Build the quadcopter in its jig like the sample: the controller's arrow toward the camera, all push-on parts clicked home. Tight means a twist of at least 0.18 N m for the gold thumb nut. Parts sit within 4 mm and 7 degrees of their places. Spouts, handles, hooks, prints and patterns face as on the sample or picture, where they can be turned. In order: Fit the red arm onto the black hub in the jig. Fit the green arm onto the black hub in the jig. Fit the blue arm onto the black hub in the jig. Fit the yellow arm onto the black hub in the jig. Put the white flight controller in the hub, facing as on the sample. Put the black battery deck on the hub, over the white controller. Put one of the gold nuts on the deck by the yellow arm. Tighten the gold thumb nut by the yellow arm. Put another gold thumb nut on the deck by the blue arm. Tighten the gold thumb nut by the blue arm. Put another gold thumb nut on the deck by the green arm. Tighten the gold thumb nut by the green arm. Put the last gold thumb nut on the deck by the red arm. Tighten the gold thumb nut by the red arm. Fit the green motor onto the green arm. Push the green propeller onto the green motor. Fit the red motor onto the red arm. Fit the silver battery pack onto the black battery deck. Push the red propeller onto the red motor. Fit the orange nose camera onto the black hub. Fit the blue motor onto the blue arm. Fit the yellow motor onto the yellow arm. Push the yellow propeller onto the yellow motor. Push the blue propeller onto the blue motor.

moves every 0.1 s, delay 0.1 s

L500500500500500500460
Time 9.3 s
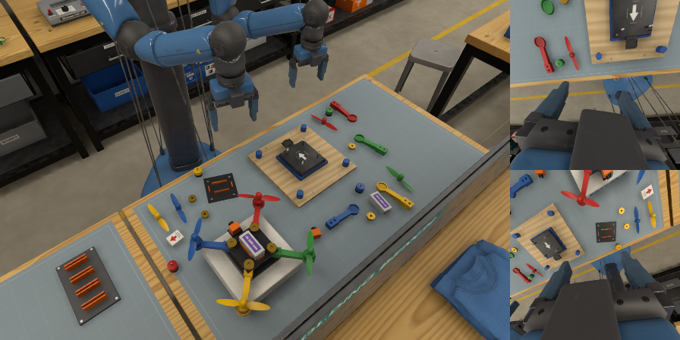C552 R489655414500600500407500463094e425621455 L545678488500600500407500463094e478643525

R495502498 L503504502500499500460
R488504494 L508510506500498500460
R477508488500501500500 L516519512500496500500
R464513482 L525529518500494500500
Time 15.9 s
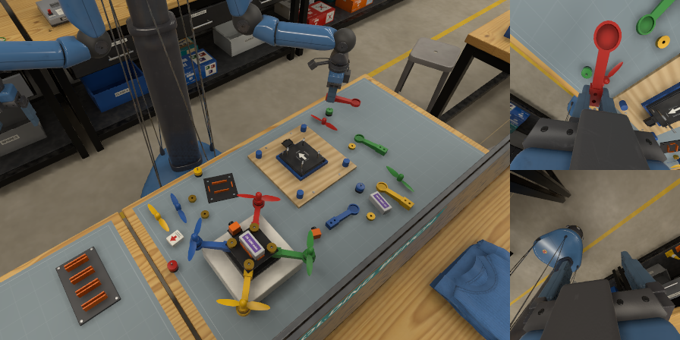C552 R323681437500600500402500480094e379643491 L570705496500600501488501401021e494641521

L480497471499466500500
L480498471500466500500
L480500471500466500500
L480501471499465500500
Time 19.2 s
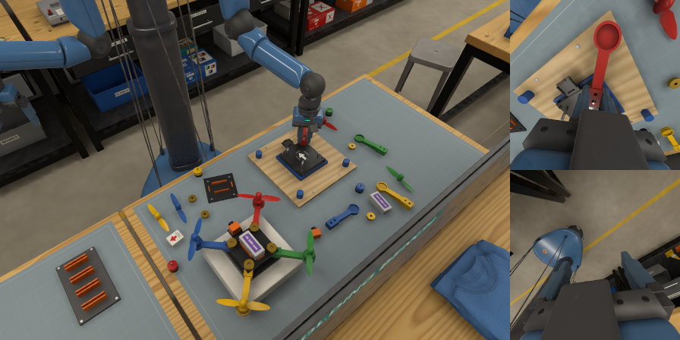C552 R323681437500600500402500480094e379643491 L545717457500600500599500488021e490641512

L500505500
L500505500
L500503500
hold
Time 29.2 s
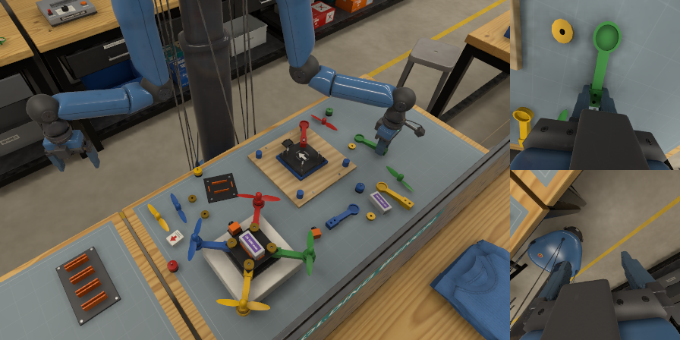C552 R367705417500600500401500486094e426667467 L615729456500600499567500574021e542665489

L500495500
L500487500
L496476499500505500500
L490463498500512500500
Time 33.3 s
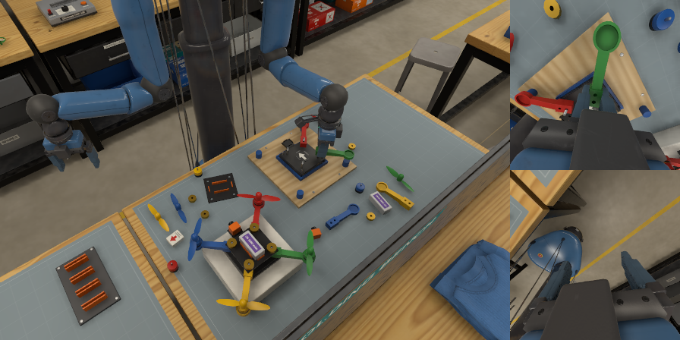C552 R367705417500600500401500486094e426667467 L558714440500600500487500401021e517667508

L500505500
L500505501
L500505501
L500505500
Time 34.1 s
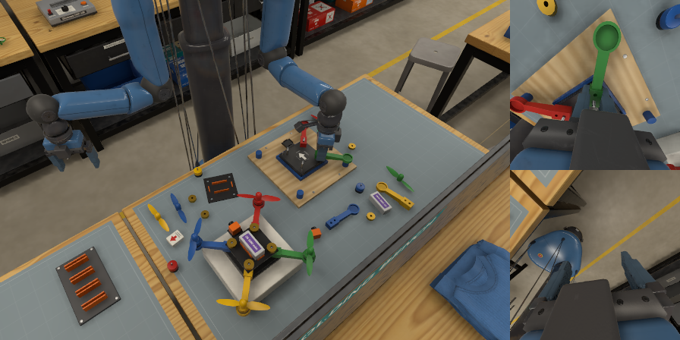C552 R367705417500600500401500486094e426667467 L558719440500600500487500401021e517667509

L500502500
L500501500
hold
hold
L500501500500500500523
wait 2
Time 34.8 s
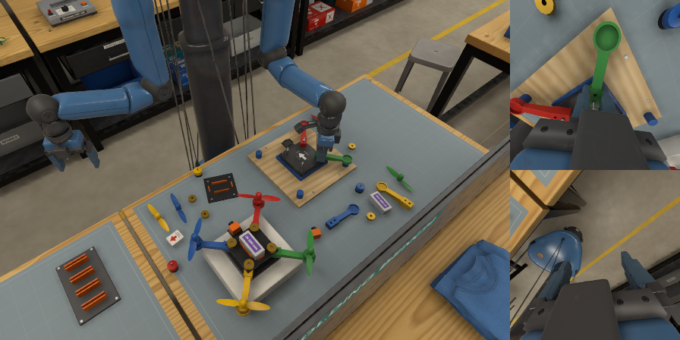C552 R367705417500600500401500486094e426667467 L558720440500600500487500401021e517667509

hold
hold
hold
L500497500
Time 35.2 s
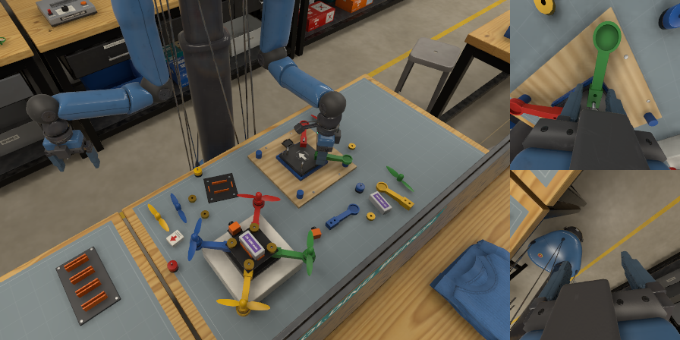C552 R367705417500600500401500486094e426667467 L558720440500600500487500401044e517667509

L500488500
L502480497500504500500
L507476488500514500500
L511478479500524500500
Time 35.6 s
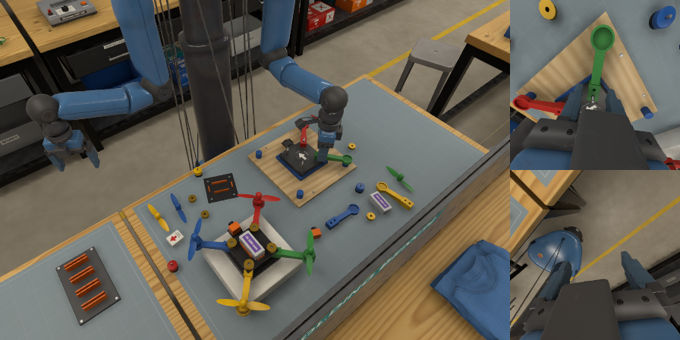C552 R367705417500600500401500486094e426667467 L559713438500600500478500402044e519667506

L514487473501531500500
L514497471501534500500
L510500470500535500500
L506499470500535500500
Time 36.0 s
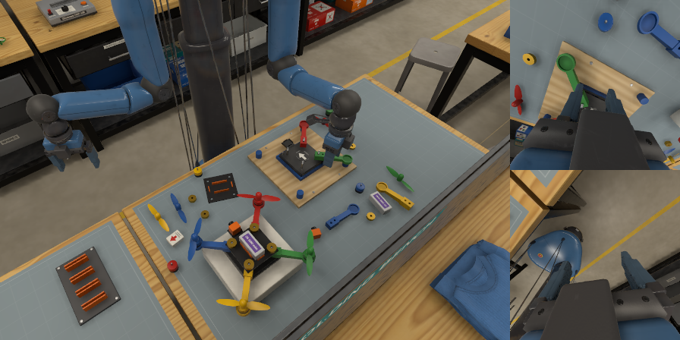C552 R367705417500600500401500486094e426667467 L565710426500600501433500426044e526668493

L501499471500535500500
L497500470499535500500
L495500470499535500500
L493499469500535500500
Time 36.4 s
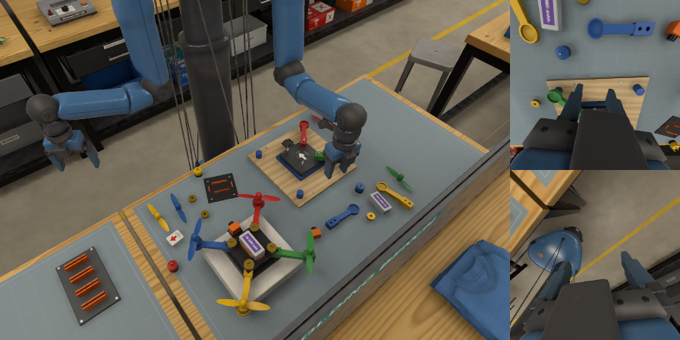C552 R367705417500600500401500486094e426667467 L565710412500600500404500471044e531666483

L492499469500535500500
L493500470499535500500
L494500470499535500500
L496499470500535500500
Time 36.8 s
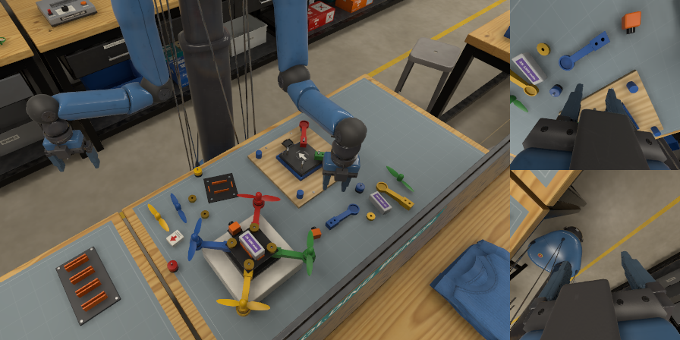C552 R367705417500600500401500486094e426667467 L562710398500600500403500525044e534664472

L499499470500535500500
L500502470499535500500
L501510471499533500500
L501516476500528500500
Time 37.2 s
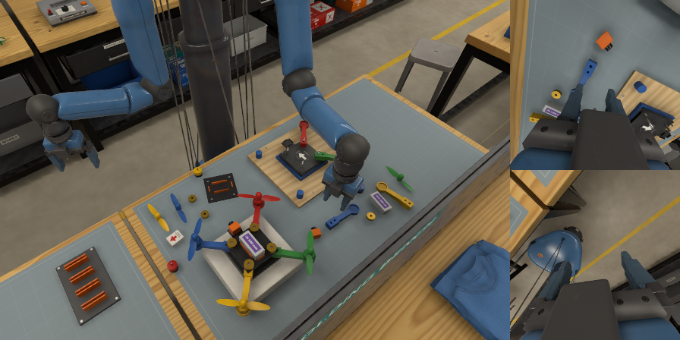C552 R367705417500600500401500486094e426667467 L562712385500600500429500570044e536659461

L500519486500517500500
L500518495499507500500
L500510499
hold
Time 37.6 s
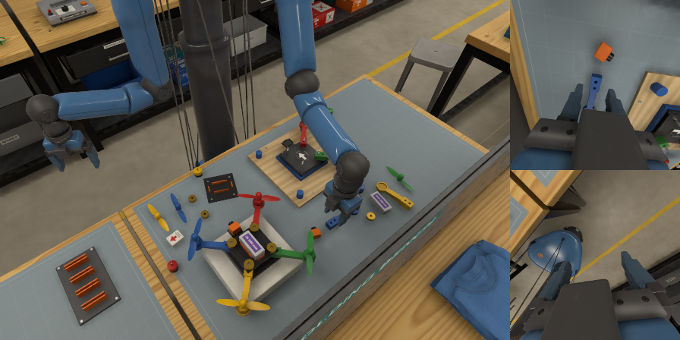C552 R367705417500600500401500486094e426667467 L562719381500600500441500581044e537658457

hold
L500500500
L500502500
L500506500500501500500
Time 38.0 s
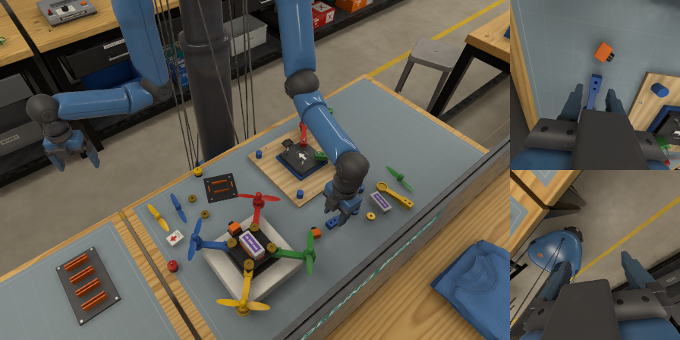C552 R367705417500600500401500486094e426667467 L562719381500600499441500581044e537658457

L499511500
L499517500500501500500
L499519500
L499516500
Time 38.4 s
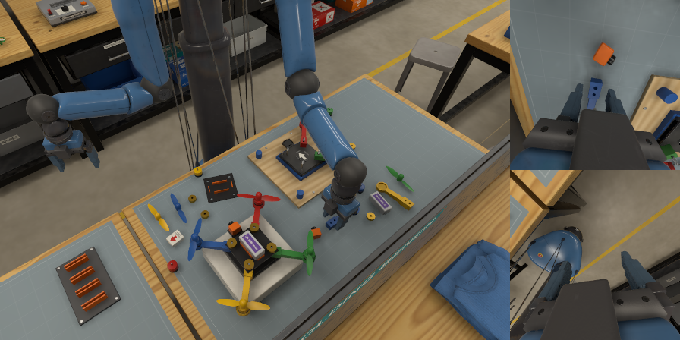C552 R367705417500600500401500486094e426667467 L562726381500600500442500582044e537657457

L500511500
hold
hold
hold
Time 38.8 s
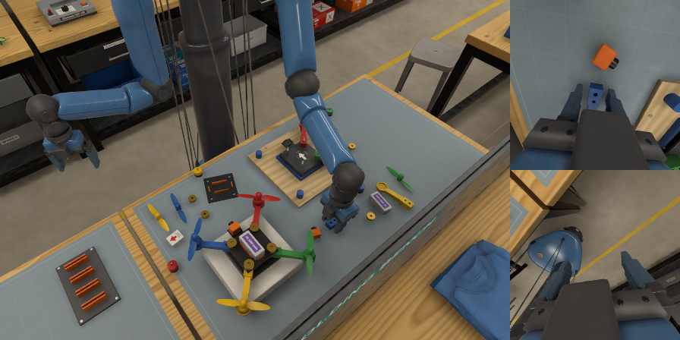C552 R367705417500600500401500486094e426667467 L562729381500600500442500582044e537657456

hold
L500500500500501500460
L500500500500501500460
L500500500500500500460
hold
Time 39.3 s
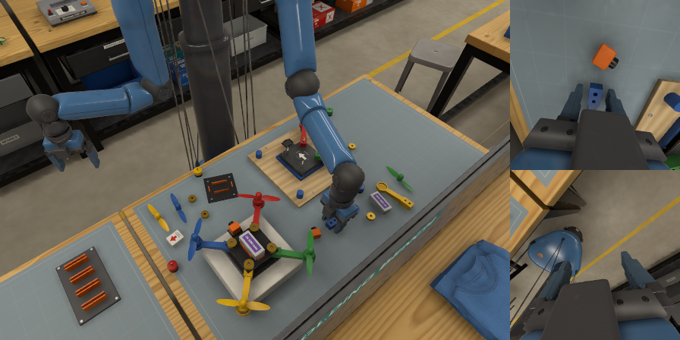C552 R367705417500600500401500486094e426667467 L562729381500600500443500582040e537657456

L500500500500500500460
hold
hold
hold
L500497500
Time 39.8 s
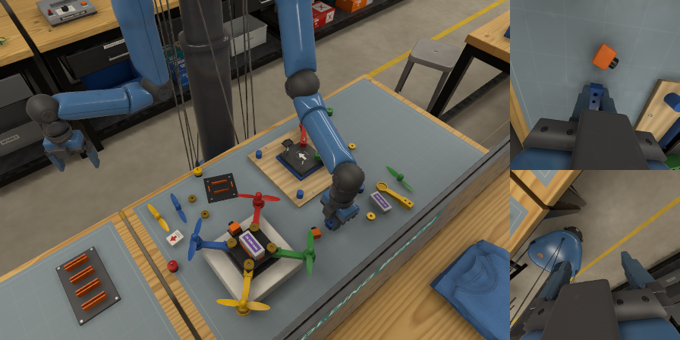C552 R367705417500600500401500486094e426667467 L562729381500600500443500582021e537657456

L500488500
L498477503500497500500
L495464510501490500500
L491458518501481500500
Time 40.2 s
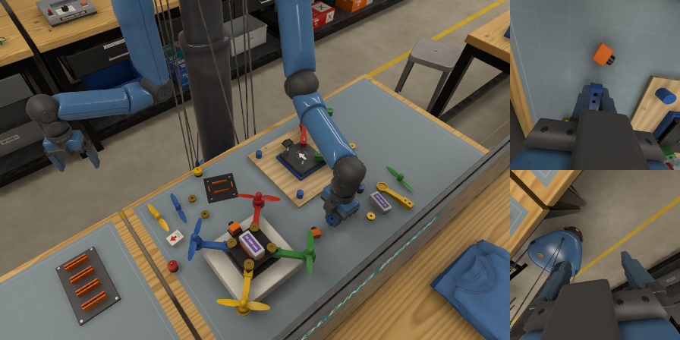C552 R367705417500600500401500486094e426667467 L561719383500600500437500578021e536659459

L487464525500473500500
L485474531500467500500
L484483533501465500500
L484489533501465501500
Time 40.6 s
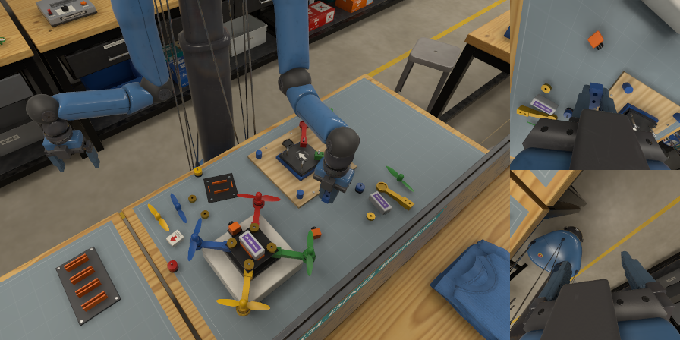C552 R367705417500600500401500486094e426667467 L554706395501600500409501541021e532663471

L484494532501465501500
L484497532501465500500
L484498532500465500500
L483499532500465500500
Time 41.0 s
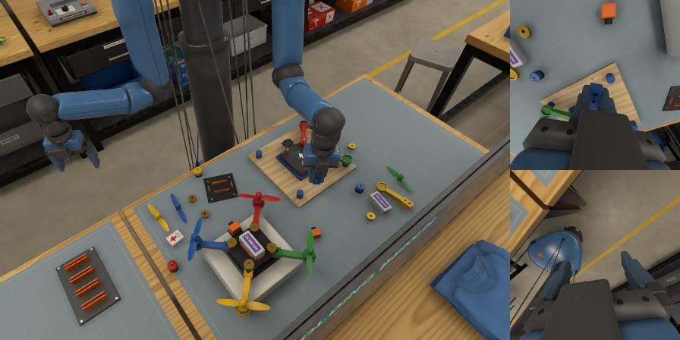C552 R367705417500600500401500486094e426667467 L547704409500600500401500488021e527667484

L483500532500465500500
L484500532500465501500
L484501532500465501500
L484501532501465501500
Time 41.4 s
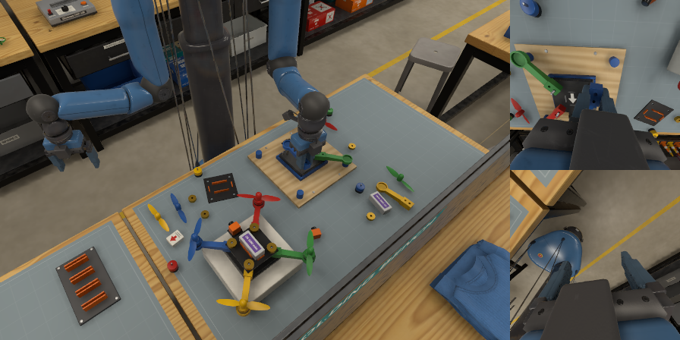C552 R367705417500600500401500486094e426667467 L539705424500600500421500439021e524668499

L484502532501465500500
L484503532500465500500
L484504531500465500500
L486506529500468501500
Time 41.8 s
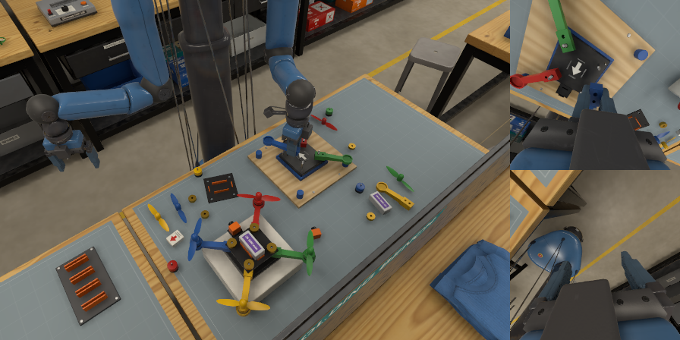C552 R367705417500600500401500486094e426667467 L533706436500600500457500410021e522666511

L490509521500477501500
L493508513500486500500
L497505505500493500500
hold
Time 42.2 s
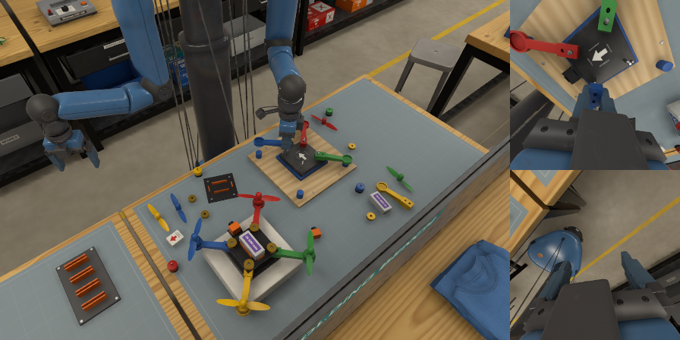C552 R367705417500600500401500486094e426667467 L528709444500600500488500401021e522664523

L500500500
hold
L500500500
L500502500
L501504500
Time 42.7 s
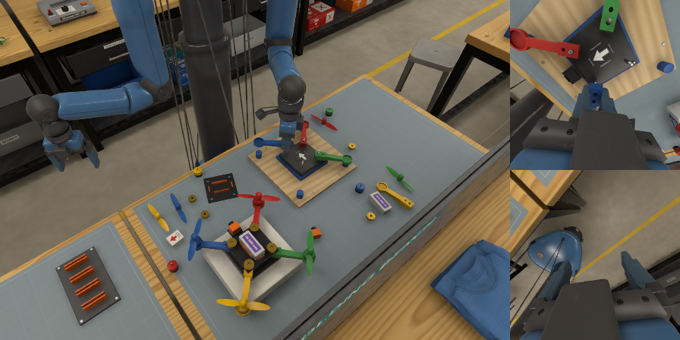C552 R367705417500600500401500486094e426667467 L528709444500600500488500401021e522664523

L501505500
L500506500500499500500
L500506500
L500505500500500500500
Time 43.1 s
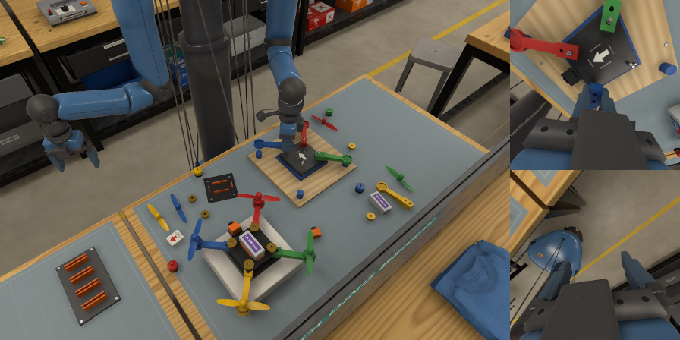C552 R367705417500600500401500486094e426667467 L529712444500600500488500401021e522664523

L500505500
L500505500
L500505500
L500505500
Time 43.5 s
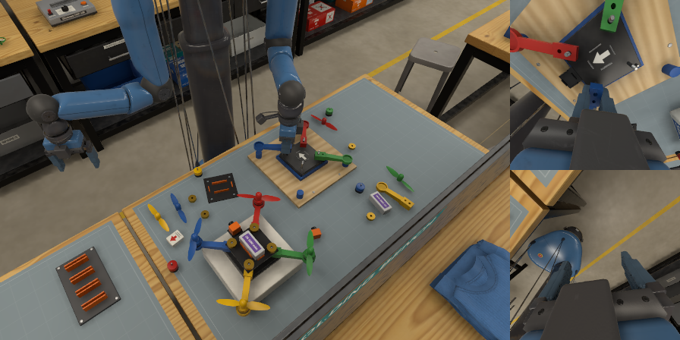C552 R367705417500600500401500486094e426667467 L529714444500600500488500401021e522664523

L500505500
L500505500
L500505501
L500505501
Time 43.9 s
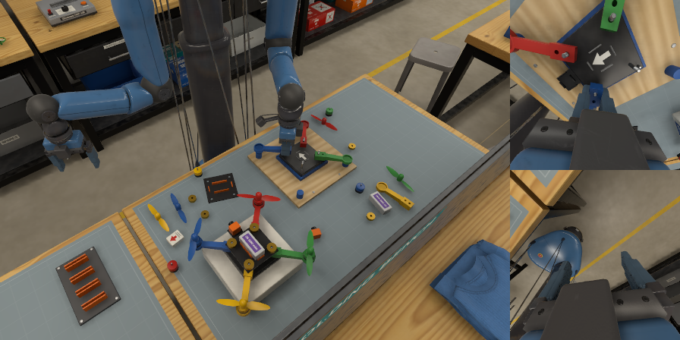C552 R367705417500600500401500486094e426667467 L529717444500600500488500401021e522664523

L500505500
L500505500
L500505500
L500505500
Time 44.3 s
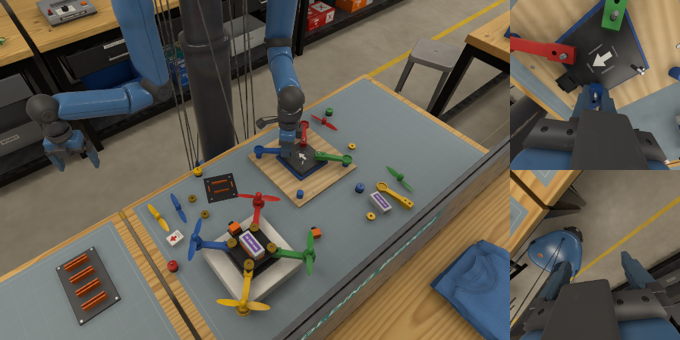C552 R367705417500600500401500486094e426667467 L529719444500600500488500401021e522663524

hold
hold
L500501500500500500523
hold
hold
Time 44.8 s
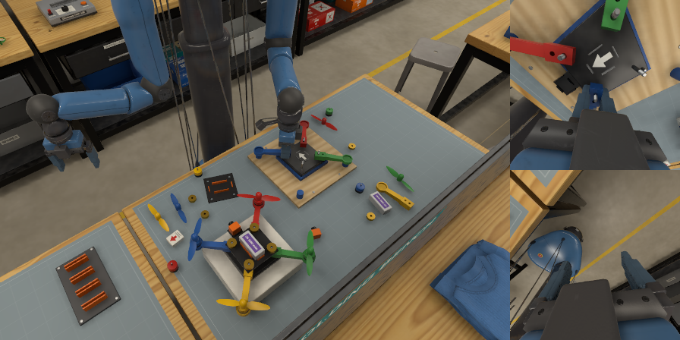C552 R367705417500600500401500486094e426667467 L529720444500600500488500401021e522663524

hold
hold
hold
L500498500
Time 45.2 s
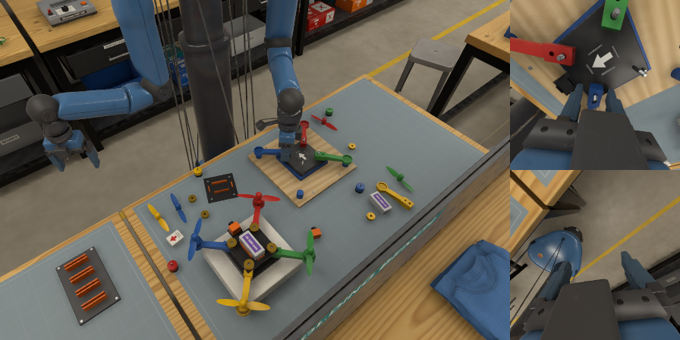C552 R367705417500600500401500486094e426667467 L529720444500600500488500401044e522664524

L500491500
L501482499
L514476493500503500500
L529474485500507500500
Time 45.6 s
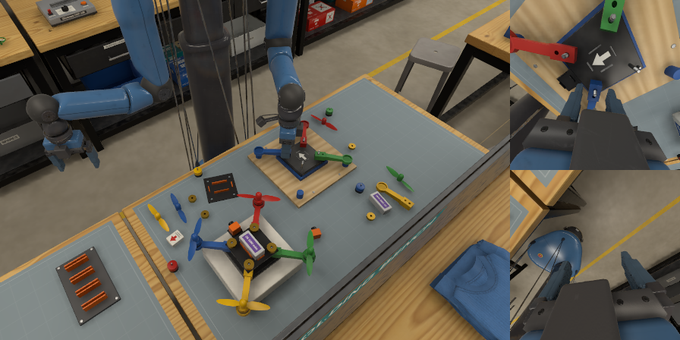C552 R367705417500600500401500486094e426667467 L531713443500600500486500401044e521664522

L540480479500509500500
L547489476500510500500
L550495476501511500500
L550498476501511499500
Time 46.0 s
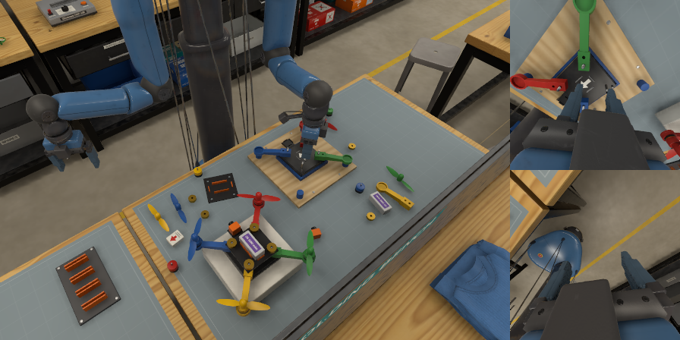C552 R367705417500600500401500486094e426667467 L551707433499600500472500404044e521667505

L550499475500511499500
L549500475500511499500
L549500475500511499500
L549500475500511500500
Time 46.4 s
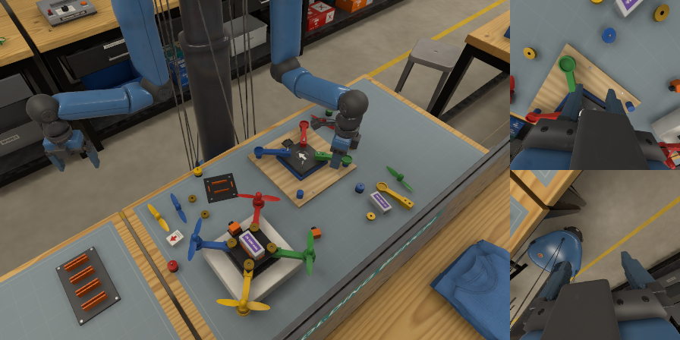C552 R367705417500600500401500486094e426667467 L573707423500600500456500410044e530667488

L550500475500511500500
L550500475500511499500
L549500475500510499500
L548501475499510499500
